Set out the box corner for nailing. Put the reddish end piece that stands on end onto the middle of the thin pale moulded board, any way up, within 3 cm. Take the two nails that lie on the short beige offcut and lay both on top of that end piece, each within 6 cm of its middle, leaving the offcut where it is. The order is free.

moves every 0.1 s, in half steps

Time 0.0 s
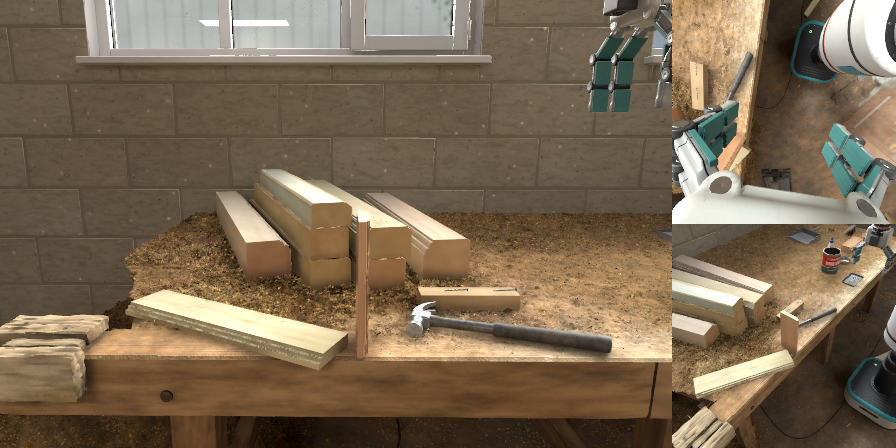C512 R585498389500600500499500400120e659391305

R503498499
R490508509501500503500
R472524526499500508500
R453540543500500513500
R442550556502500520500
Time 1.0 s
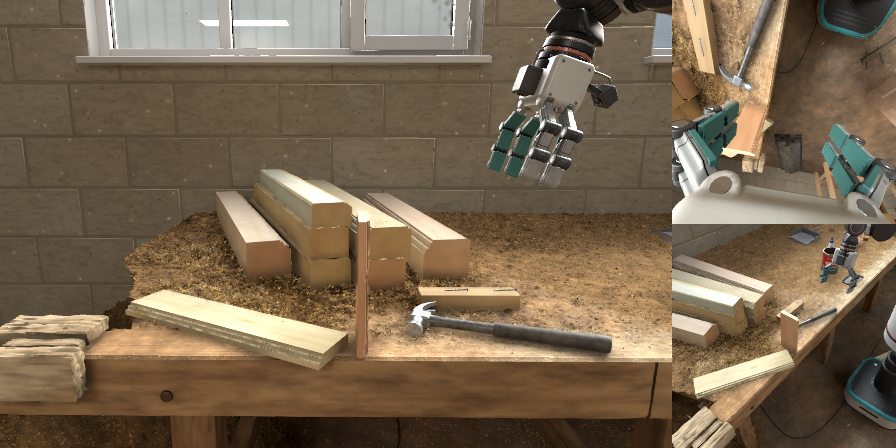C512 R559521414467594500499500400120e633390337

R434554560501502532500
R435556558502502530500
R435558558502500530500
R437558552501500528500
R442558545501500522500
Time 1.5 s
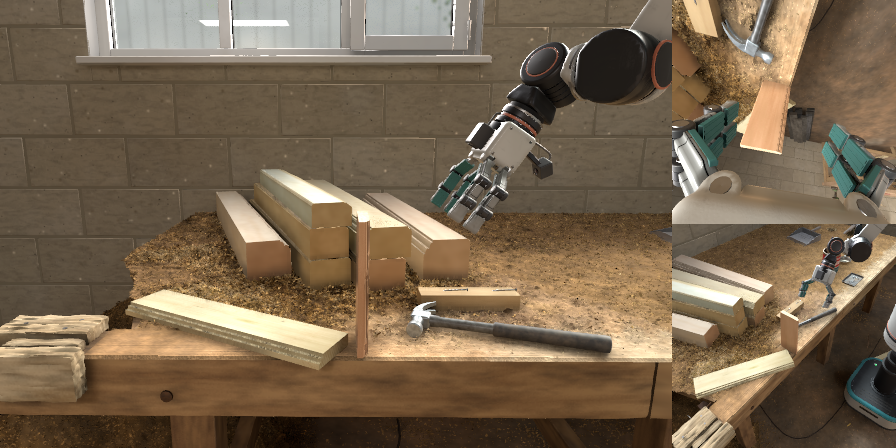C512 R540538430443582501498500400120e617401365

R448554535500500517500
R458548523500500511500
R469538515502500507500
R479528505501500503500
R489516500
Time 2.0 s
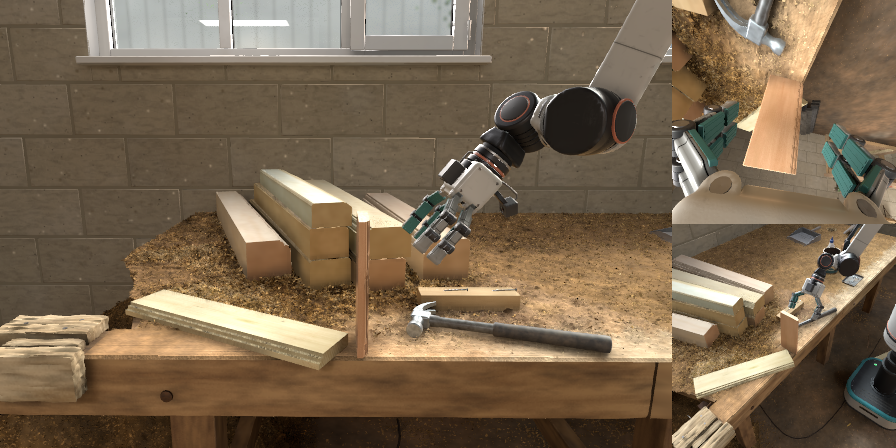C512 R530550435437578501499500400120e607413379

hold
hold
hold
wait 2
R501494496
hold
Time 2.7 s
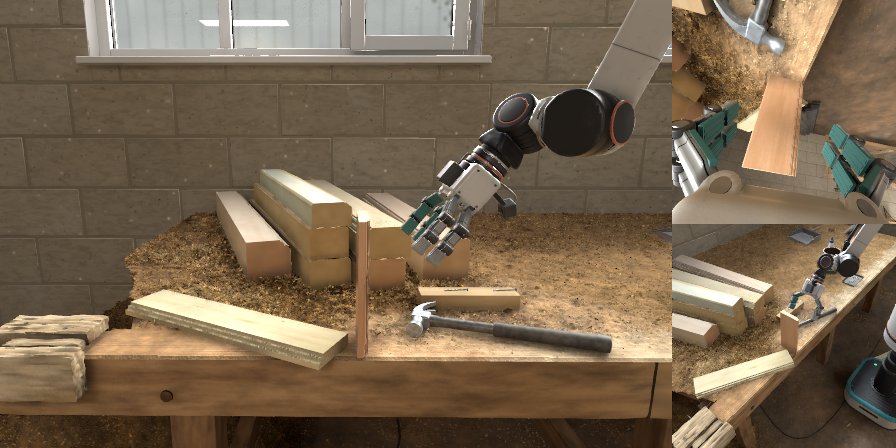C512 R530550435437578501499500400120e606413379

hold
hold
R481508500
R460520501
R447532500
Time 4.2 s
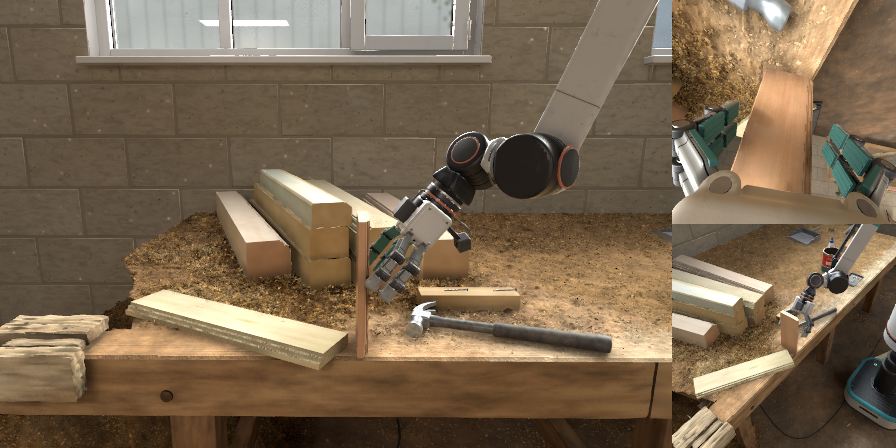C512 R513565436437578501499500400116e593427385

R503498499500500500460
R501498498500500500460
R501498496500500500460
R501498496500500500490
R503486497500500500490
R503462497500500500490
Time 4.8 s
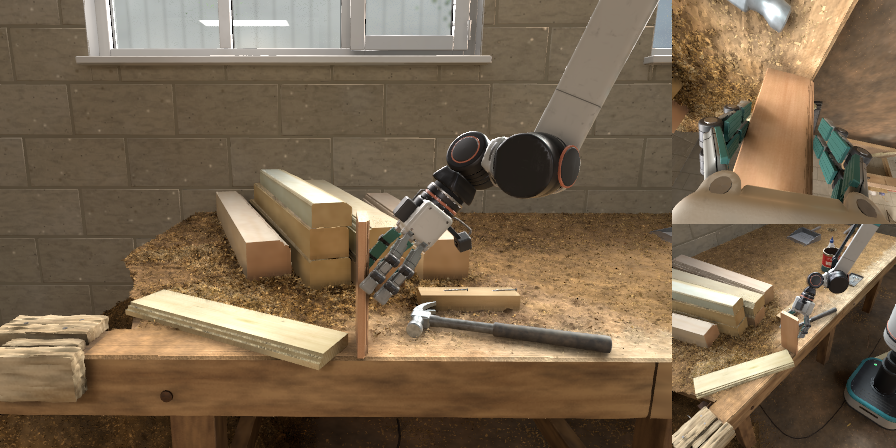C512 R513564436437578501499500400096e593426385

R505440498
R509430499
R507444498
R503472497
hold
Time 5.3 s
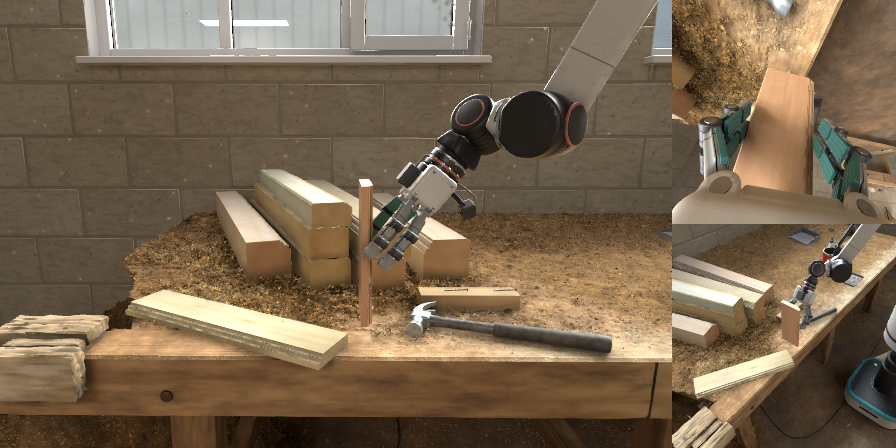C512 R514551435437578501499500400096e599417379

hold
R503496499
R503496499491512501500
R503496499474532501500
R503496497457552502500
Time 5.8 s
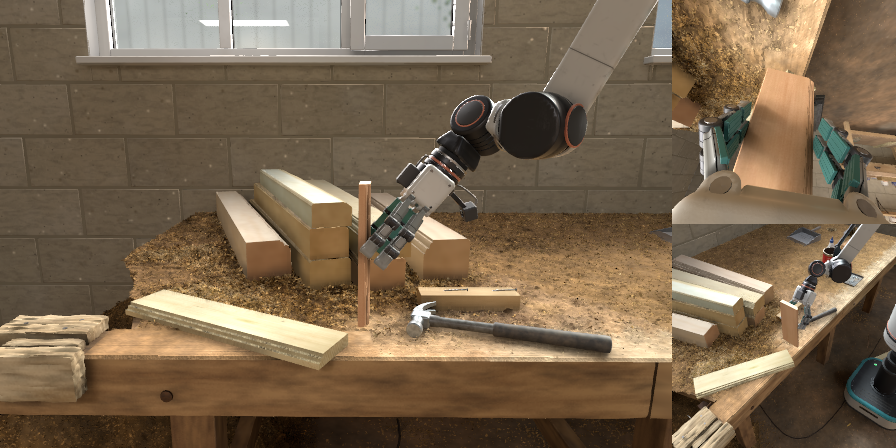C512 R514551436437578501487491401096e599417379

R503496497442570501500
R503496499436580501500
R501496498434582500500
R501496498434580500500
R503494499434580500500
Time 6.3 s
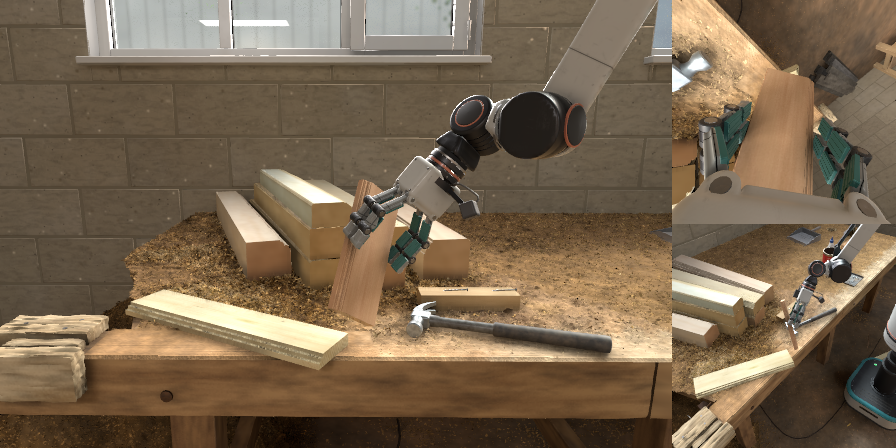C512 R514551436437578501430444457096e598417379

R503494499434582500500
R503496497434584502500
R501496496434582502500
R503496499434582500500
R503496499434580500500
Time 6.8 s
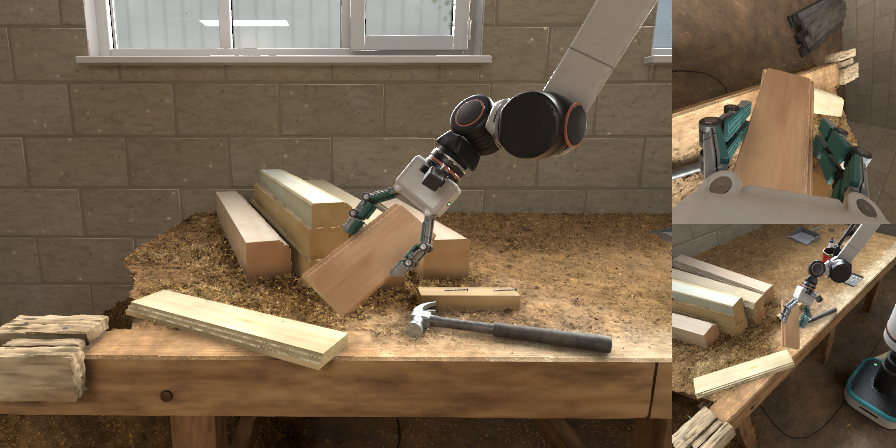C512 R514551436437578501435448555096e599417379

R501496496438576501500
R480500503453562502500
R440506515475540506500
R412512520487528508500
R408512521490528511500
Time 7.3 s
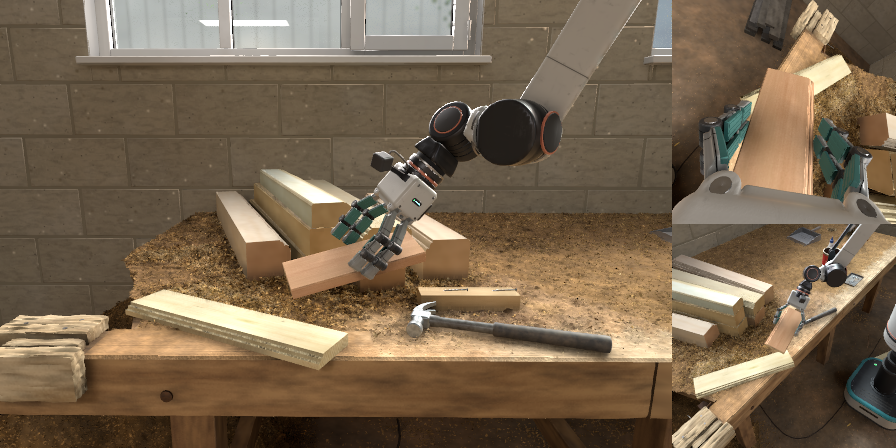C512 R502553439435576504477476594096e593422380

R414508521491530514500
R421506519491532514500
R426508518492532512500
R426508516492530512500
R426510516489530513500
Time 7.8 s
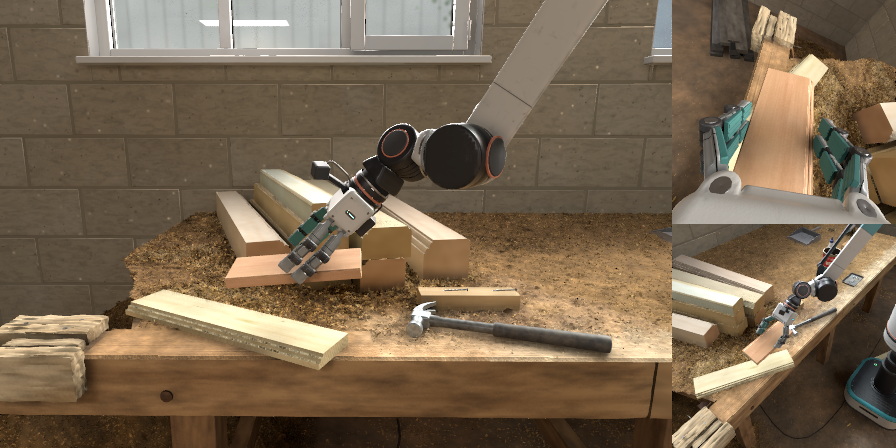C512 R479557444430569517508485598096e581432380

R426512518489532513500
R424522518492532512500
R424536518492530512500
R430550518492526510500
R442558514495520509500
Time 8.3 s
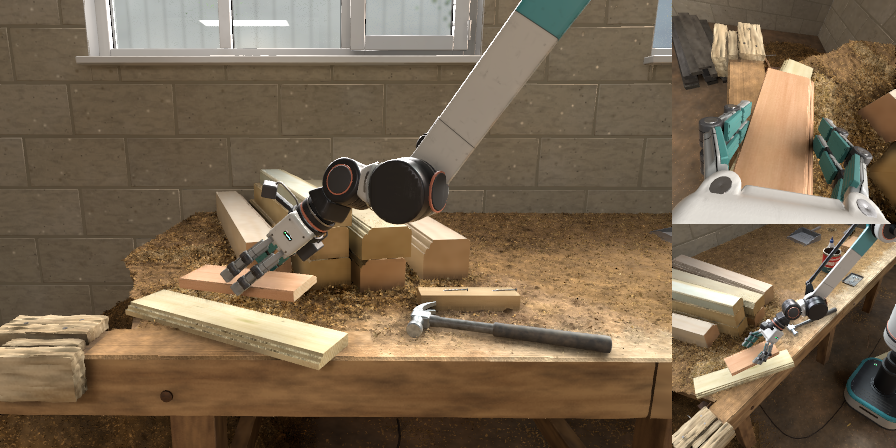C512 R457567450430564530537497593096e568448380

R459556509498514506500
R475550506
R486540504
R493528502
R496516499
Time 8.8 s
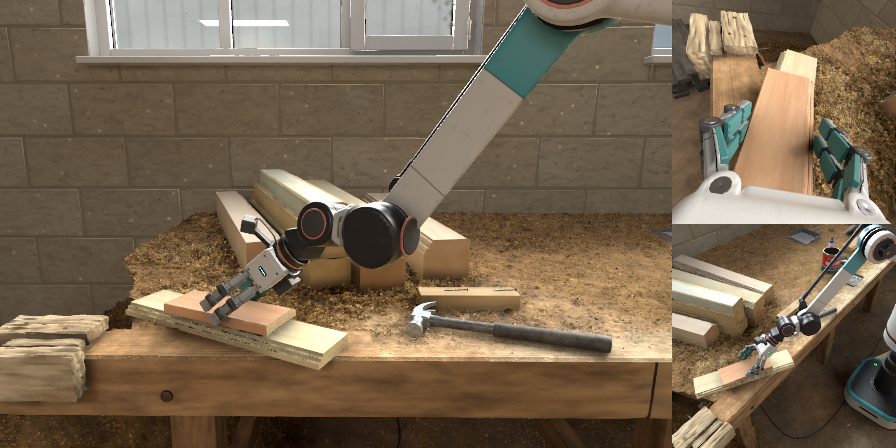C512 R450581452430563534543499590096e562463381

R498510499
R500504500497502501520
R500502500
hold
hold
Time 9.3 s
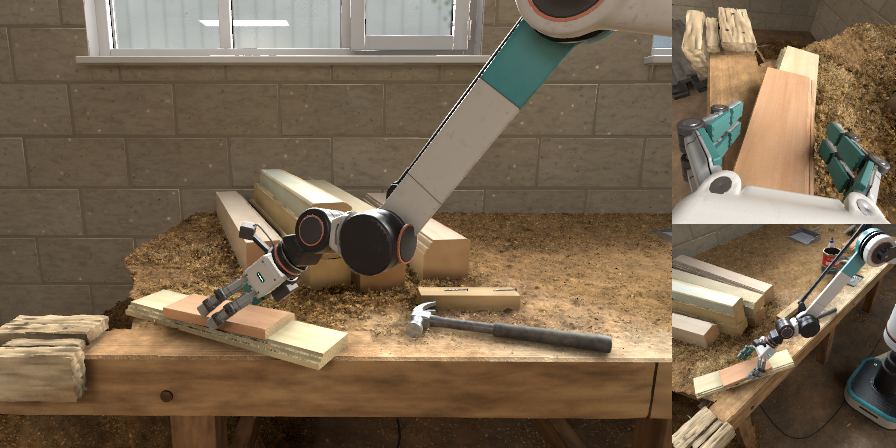C512 R449583452430563534544500590115e562466381

hold
hold
hold
hold
R507470498
R515440501
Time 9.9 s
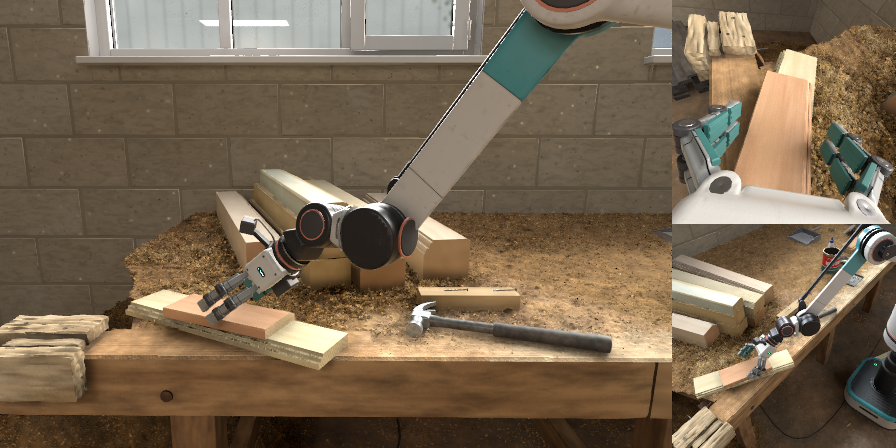C512 R450579452430563534544500590116e562463381

R534422506501498498500
R551422512499494496496
R571440516499492496500
R587462518499490496485
R596480521498490495500
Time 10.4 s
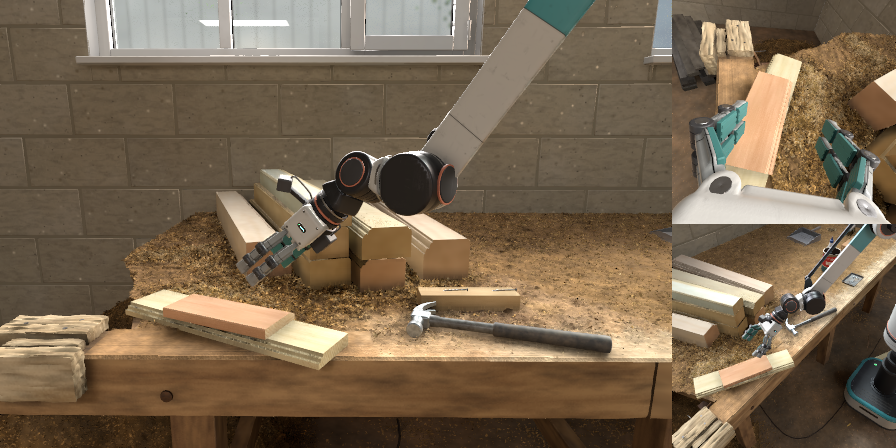C512 R468563456431566529538499593101e573445383

R600490523498488493485
R602494523498486493500
R602496523496486492486
R602496523497486490500
R600496523497486490486
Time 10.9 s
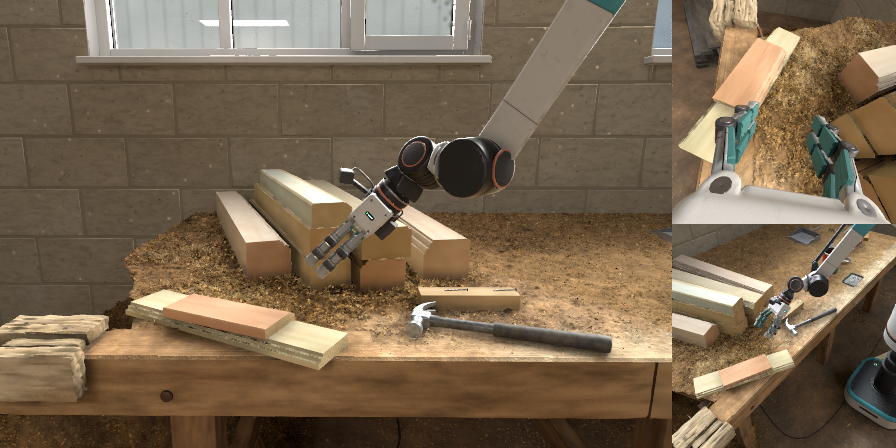C512 R496562463433572518525499597075e587437390

R601494521497486490500
R602494523497486490486
R602496523497486490500
R602496523497486490486
R600496523497488490500
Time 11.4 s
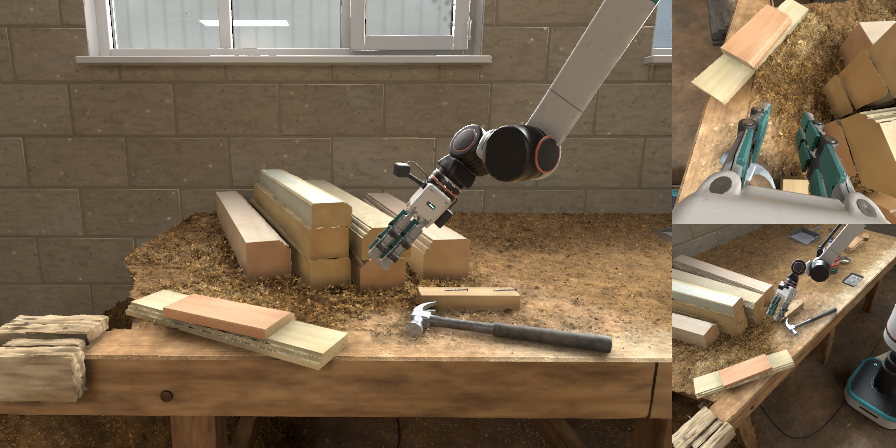C512 R523561469437577508512500599044e601432395

R602500523497488490494
R602504523498488493500
R600508523498490493500
R591512519498492493500
R581514518498492495500
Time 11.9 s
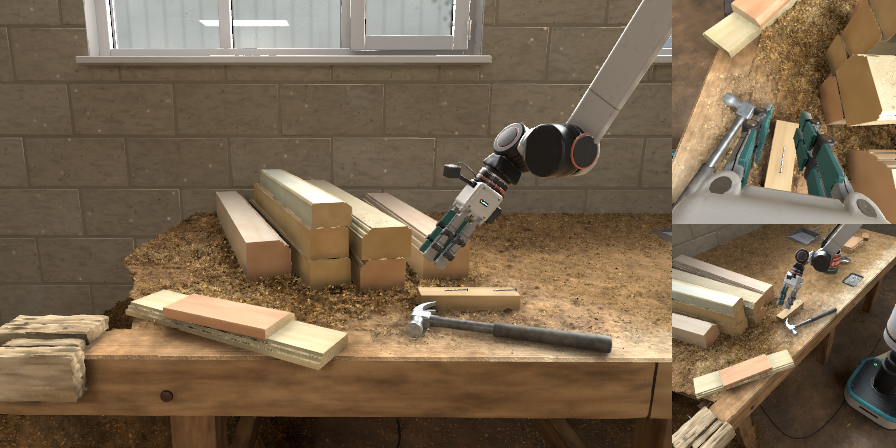C512 R548563475441581501504501600040e613431401

R566516517499494496500
R553514512
R538510507
R526506505
hold
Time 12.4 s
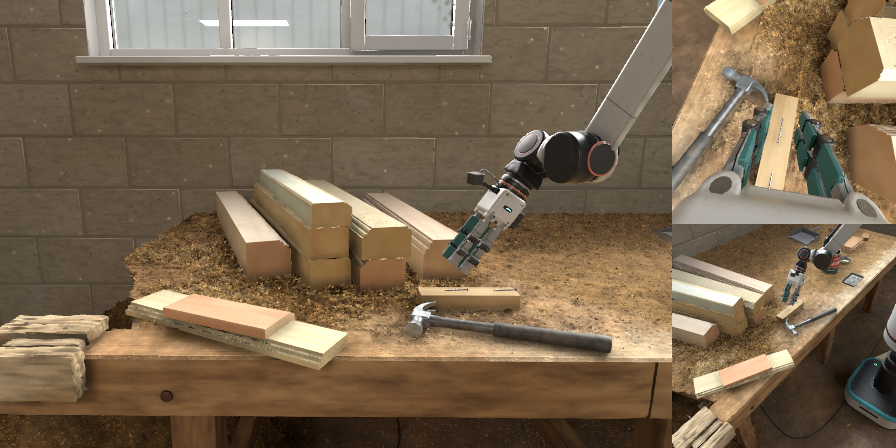C512 R560567478443582500501501600040e619433405

R504498499
hold
hold
R496522499500498500474
R492546499
R494548500
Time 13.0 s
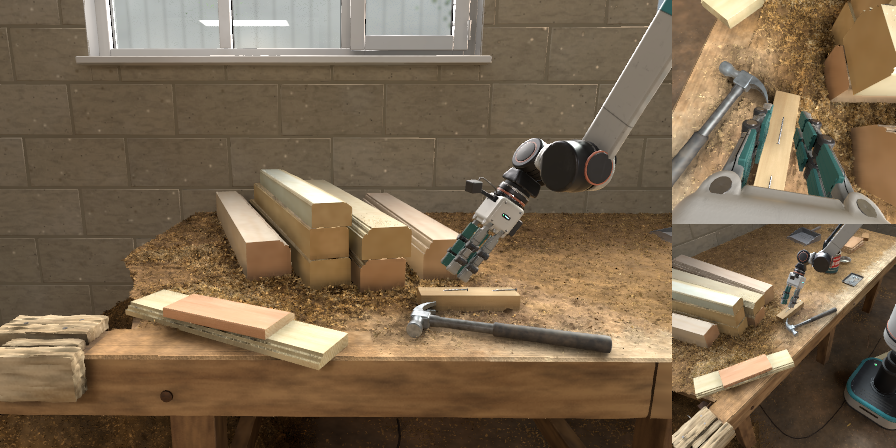C512 R560573479443582499500502600037e618438407

R499534497
R501520496
R501510498
hold
R501504498500498500486
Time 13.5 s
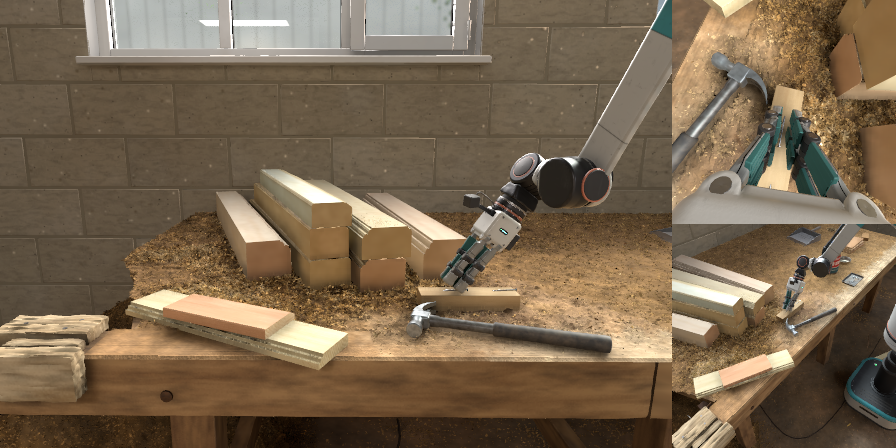C512 R559578479443582499500501600014e617442410

hold
hold
R501502498
hold
hold
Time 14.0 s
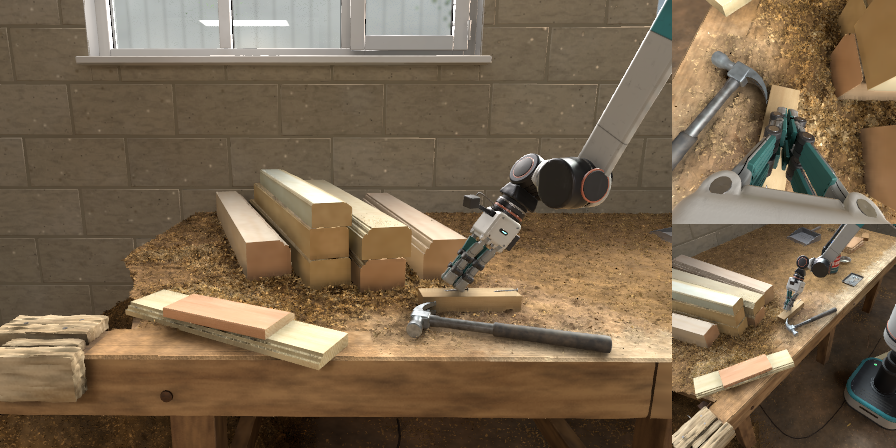C512 R559578479443582499500501600002e617442410

R501498498
R499484497
R499468497
R493454495
R489450494
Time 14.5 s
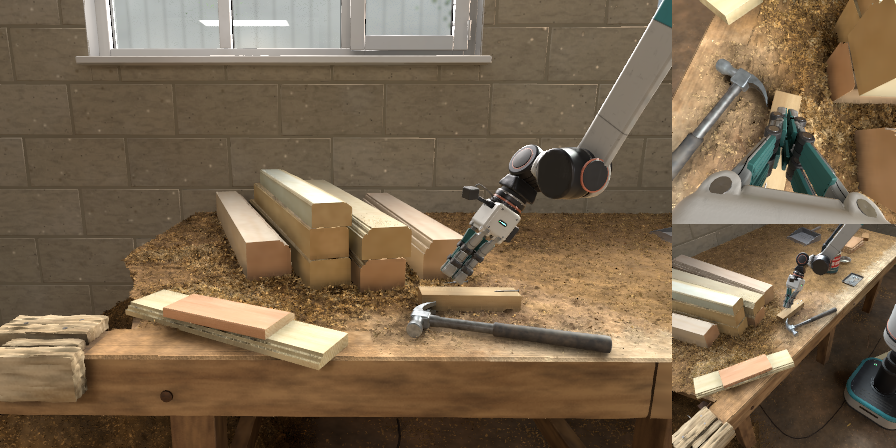C512 R558573479443582498499502600002e617438407

R493466495
hold
hold
hold
hold
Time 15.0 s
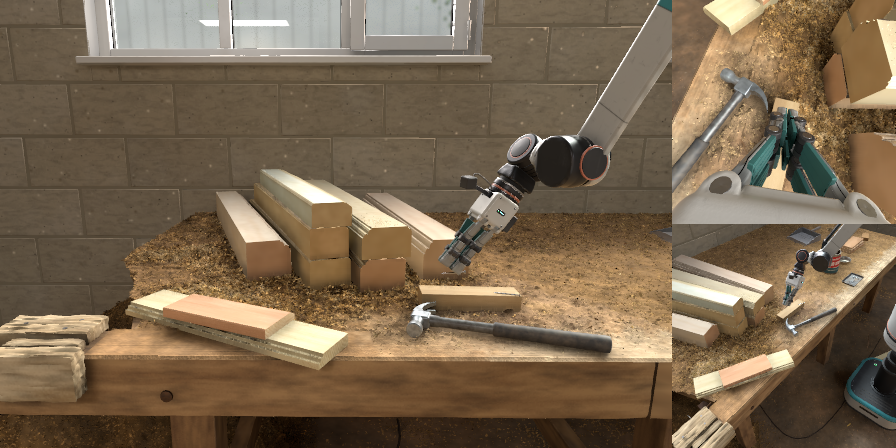C512 R557569478443582499500501600002e617435405

hold
hold
hold
hold
hold
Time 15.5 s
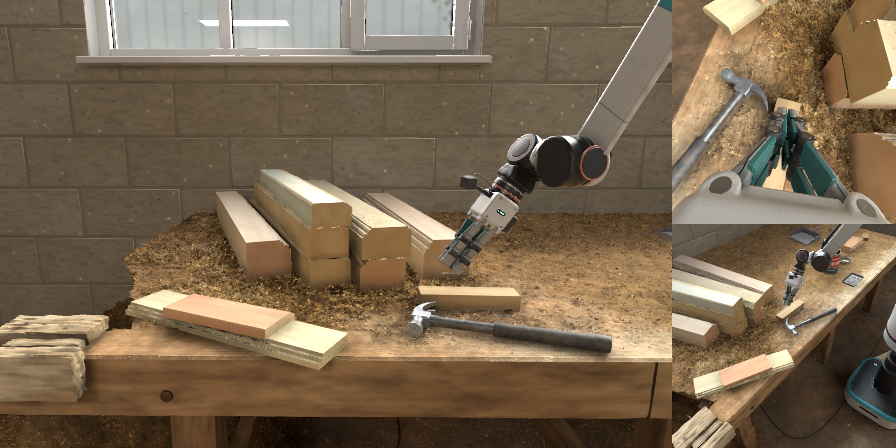C512 R557569478443582499500501600002e617435405

hold
hold
hold
hold
hold
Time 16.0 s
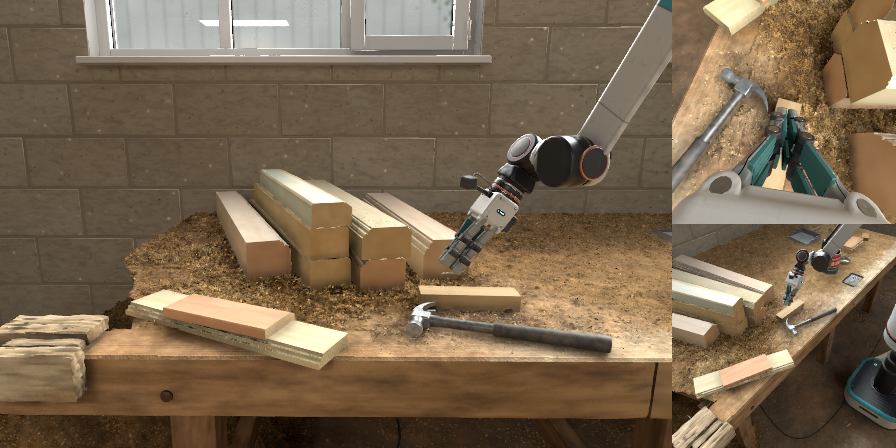C512 R557569478443582499500501600002e617435405

hold
hold
hold
hold
hold
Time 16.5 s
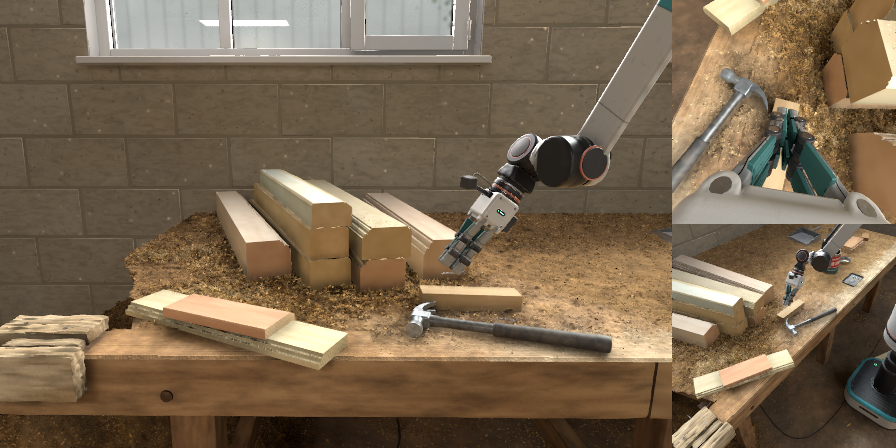C512 R557569478443582499500501600002e617435405

hold
hold
hold
hold
hold
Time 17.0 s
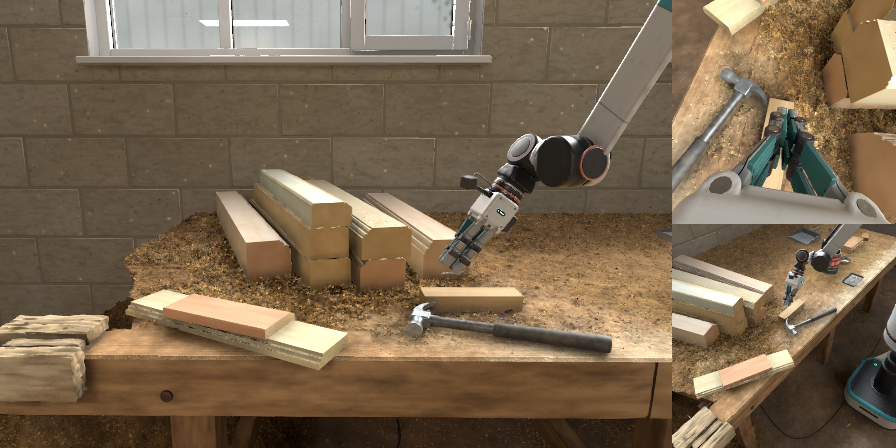C512 R557569478443582499500501600002e617435405

hold
hold
hold
hold
hold
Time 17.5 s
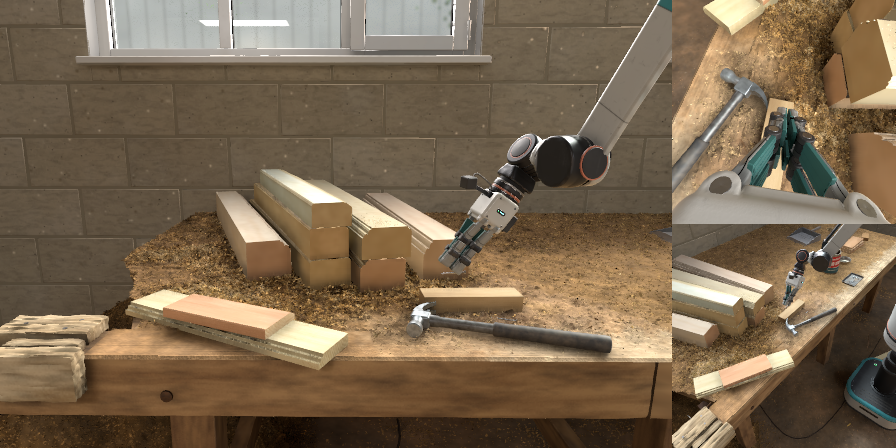C512 R557569478443582499500501600002e617435405

hold
hold
hold
hold
hold
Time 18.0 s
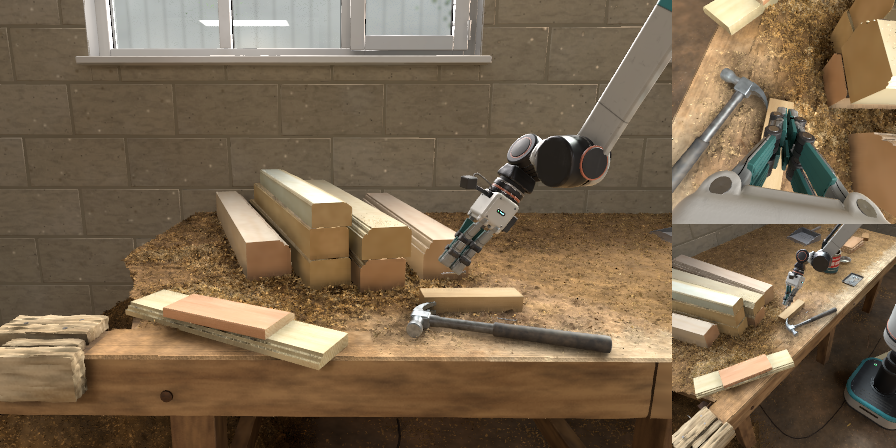C512 R557569478443582499500501600002e617435405

hold
hold
R497494497
R477484494500502500500
R453474490
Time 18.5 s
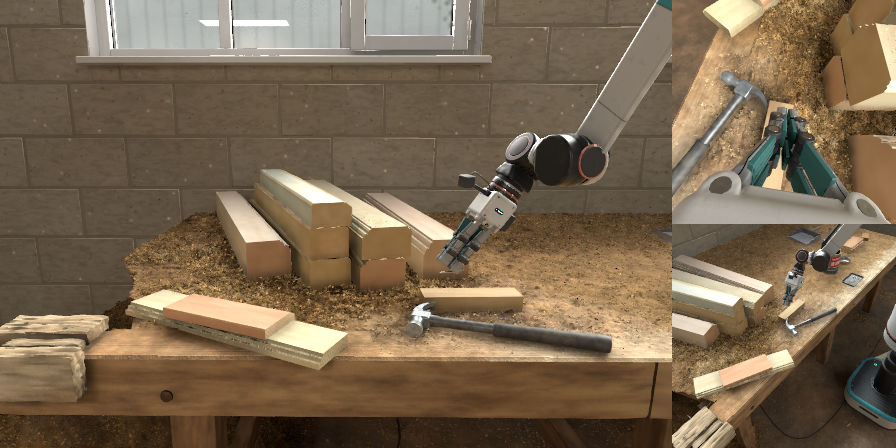C512 R555568478443582499500502600002e616434405

R429468484500502500500
R416466481501502503500
R408470478501504503500
R405478479501504503500
R404486479501504503500
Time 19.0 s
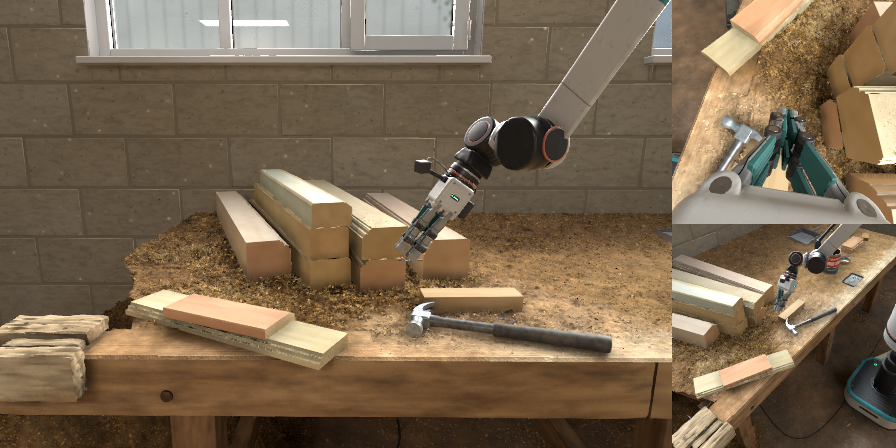C512 R531561473443582500503501600002e605432398

R404492479501504504500
R402496478501504504500
R402496478503504503500
R404496479503506503500
R404496479501506504500
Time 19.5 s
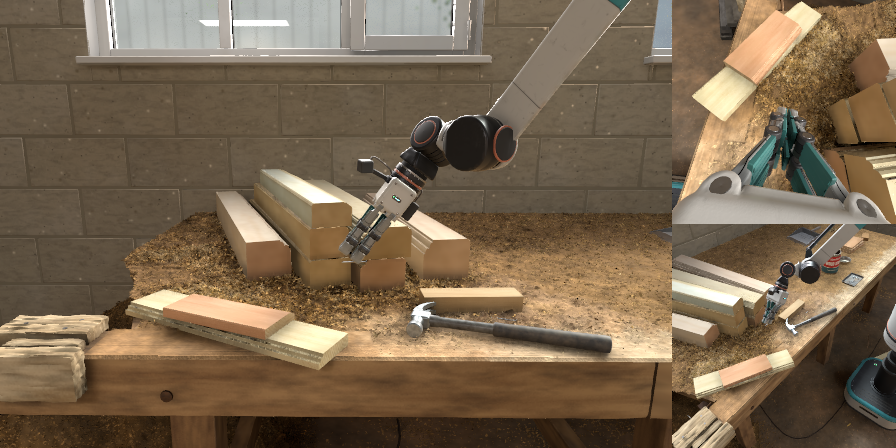C512 R503560468441581504507501600002e593435393

R404496479501504504500
R402496478501504503500
R402496478501506503500
R403496481
R403496481501504503500
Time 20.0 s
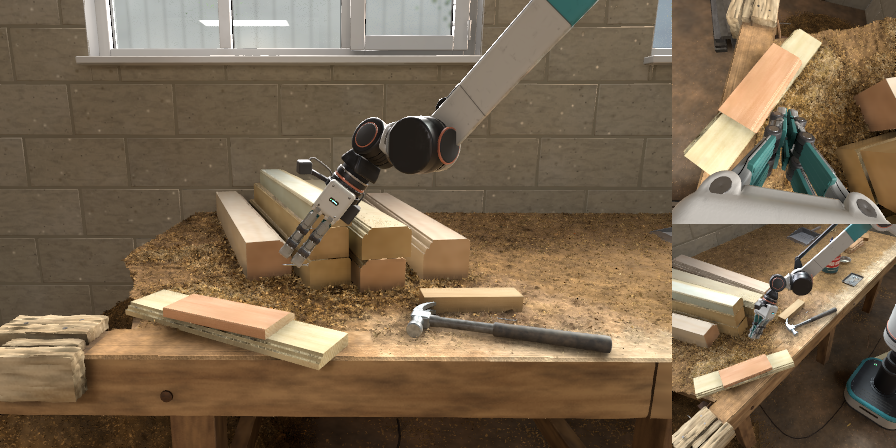C512 R475560462440580506511501599002e580443389

R404498479501504503500
R404502479502504505500
R407512480
R421530483501502503500
R439546487
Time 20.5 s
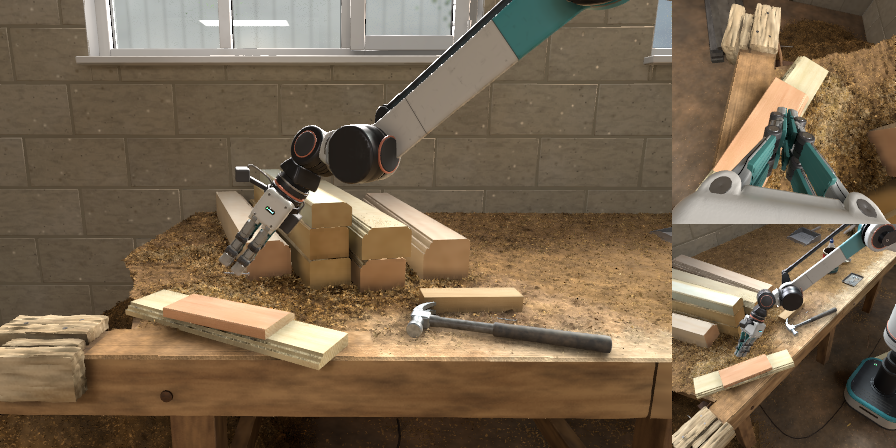C512 R449564457439579508513500599002e568457385

R461550490501502503500
R479548495
R491536497
R497524497
R501514498
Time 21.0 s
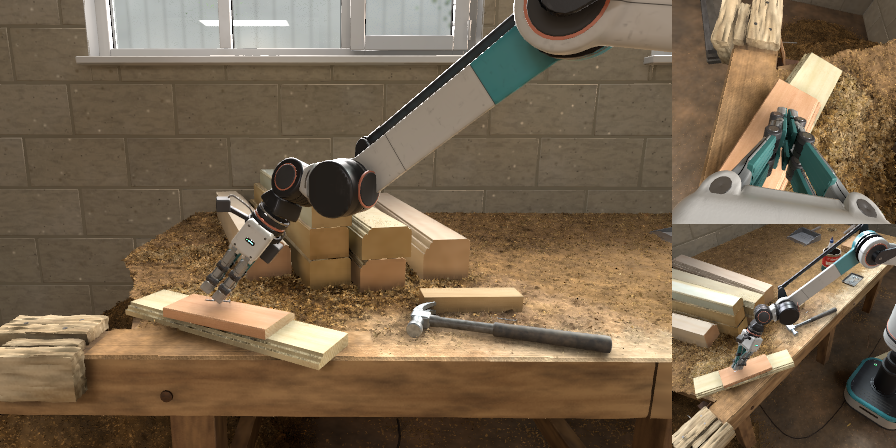C512 R442576456438578509514500599002e564470385

R501508498500500500512
hold
hold
hold
hold
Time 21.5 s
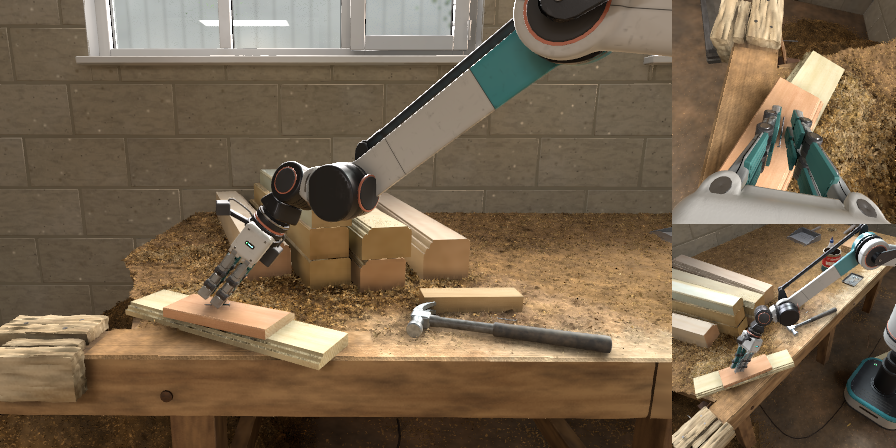C512 R442577456438578509514500599017e563471386

hold
R506472500
R519444500
R544426501501500498500
R568426501
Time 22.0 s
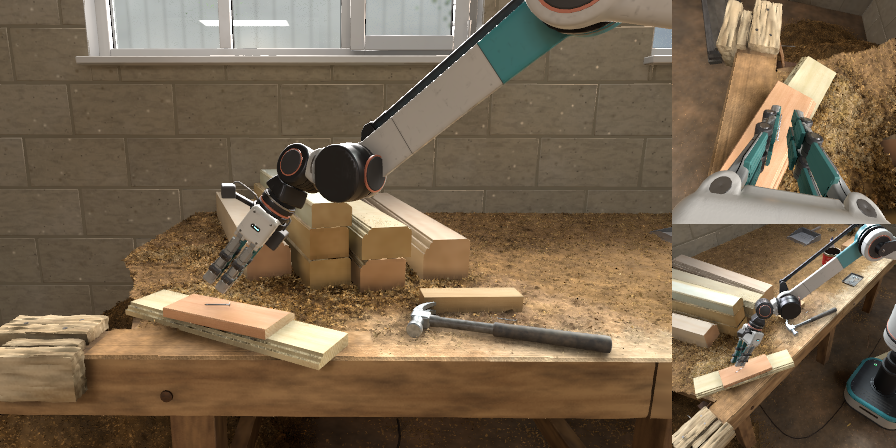C512 R447567456439579509514500599018e567460385

R589452502499502497500
R601480504499502496503
R606496506499502496500
R609502504498502495504
R609504503498502493500
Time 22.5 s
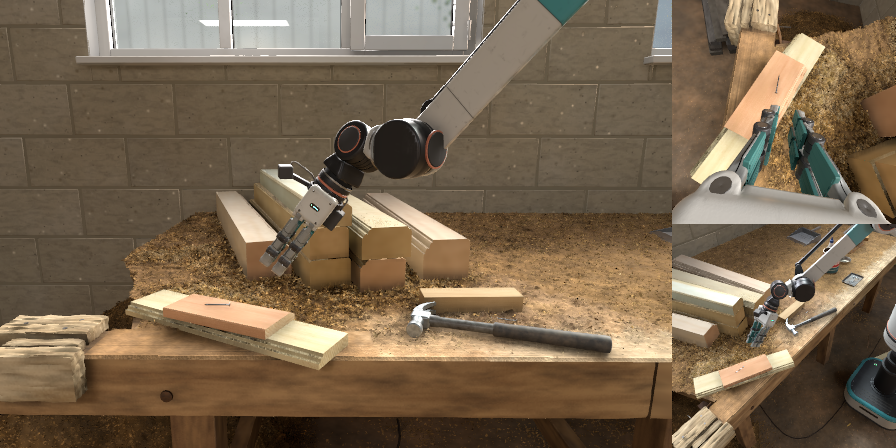C512 R474561457441580510516500599022e578441386

R609504503498502493500
R609504504498502493500
R609506504498502493504
R609506503498502493500
R609504504498504493500
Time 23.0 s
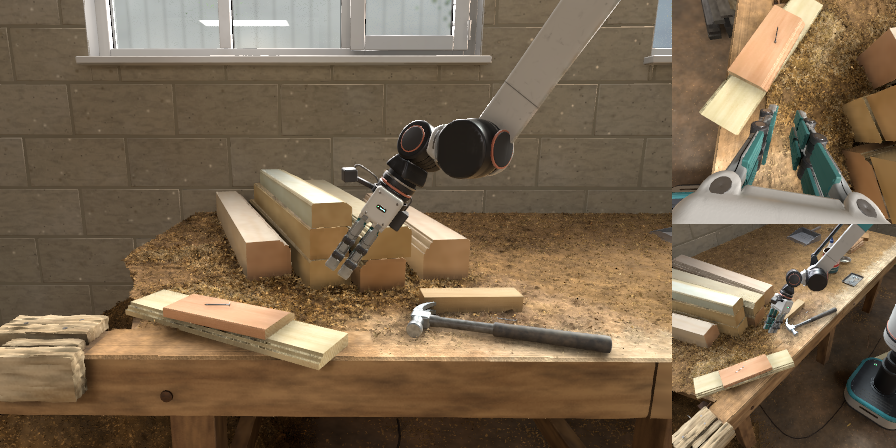C512 R504563458446584510518500598026e590432388

R609506504498504493500
R609506504498502493504
R611506505498502493500
R611504505498502493500
R609506504498502493500
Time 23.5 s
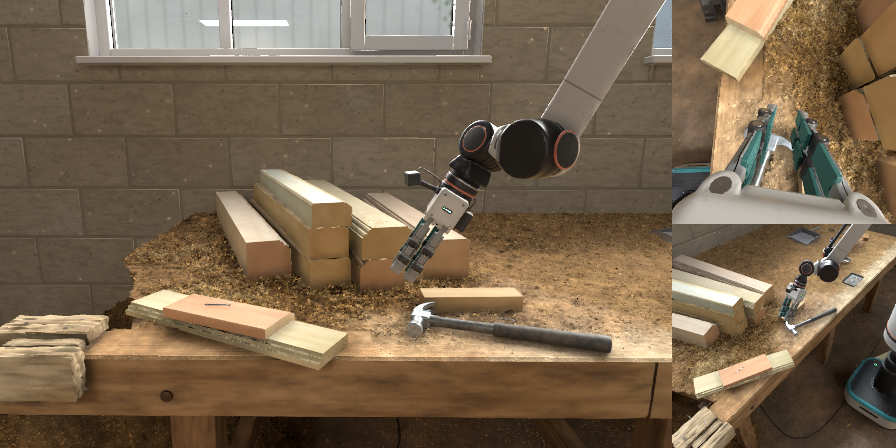C512 R534565460451586510521500598030e602426391

R607510504500502494500
R607516504500502494500
R607520504498502495503
R599524503499502496500
R588524503499502496500
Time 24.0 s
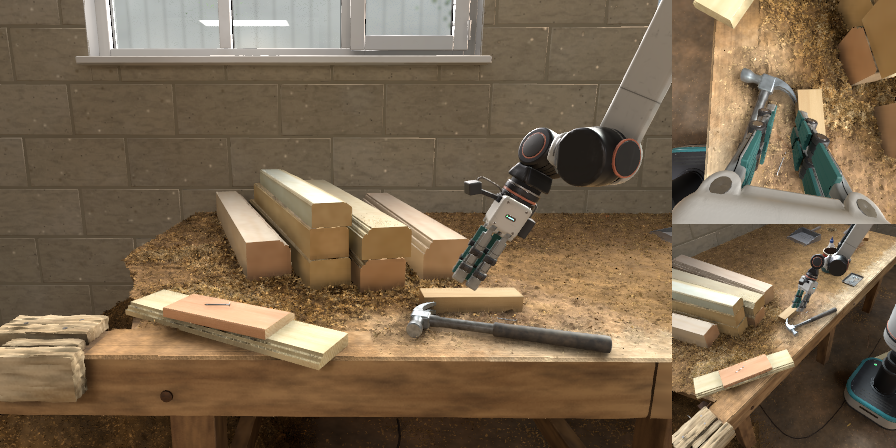C512 R563570461455588511523500597031e614425396

R571522504
R556520503
R540514501
R526508499
R513504498
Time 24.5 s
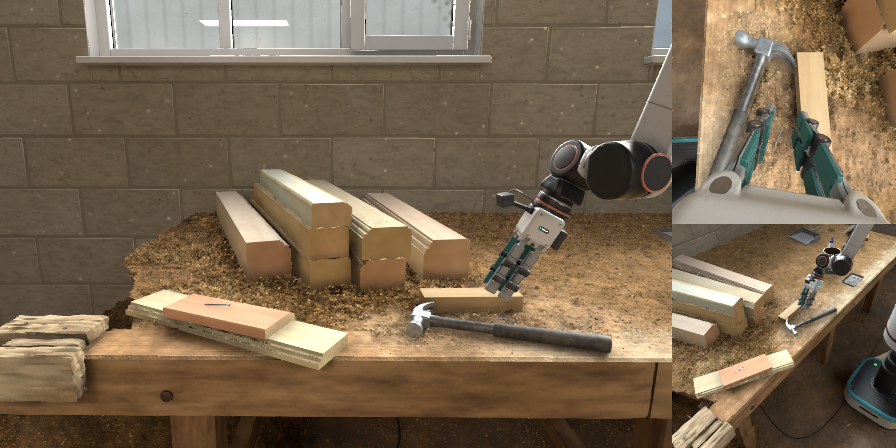C512 R576575462455589511524500597033e620427401

hold
hold
hold
hold
hold
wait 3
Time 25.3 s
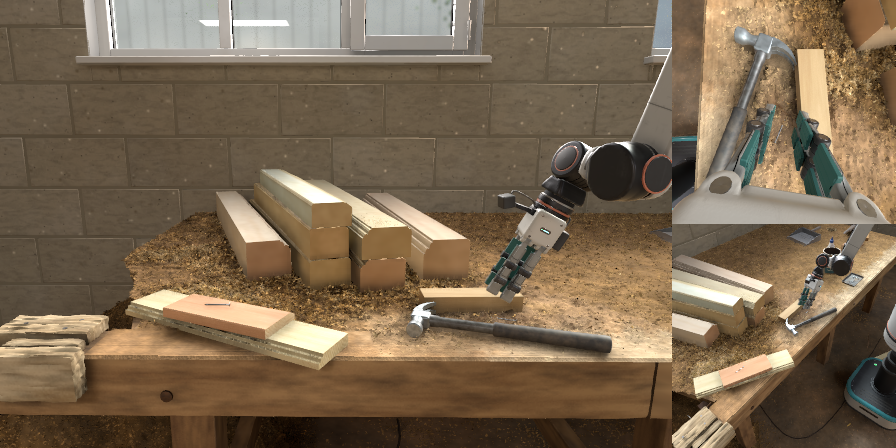C512 R577575462456589511524500597033e620428401

R503500499500500500480
R503518499
R503536499
R503540499
R503536497
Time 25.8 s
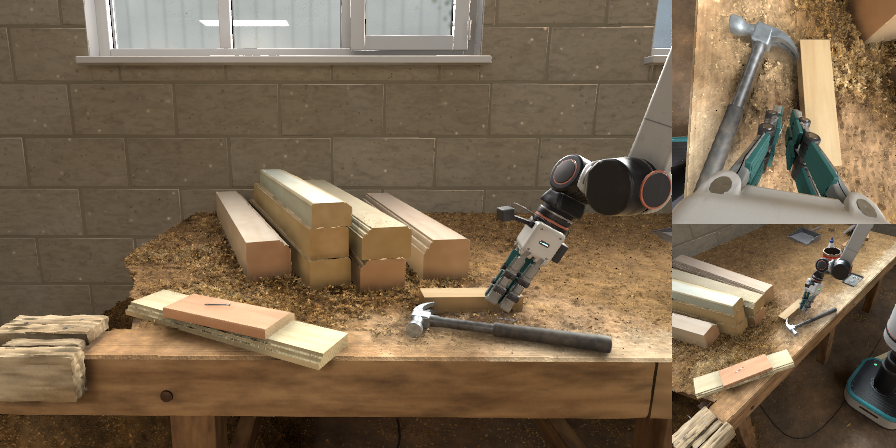C512 R577582462456589511524500597013e619433405

R503526497
R501516498
R501510498
R501506498
R503504499500500500494
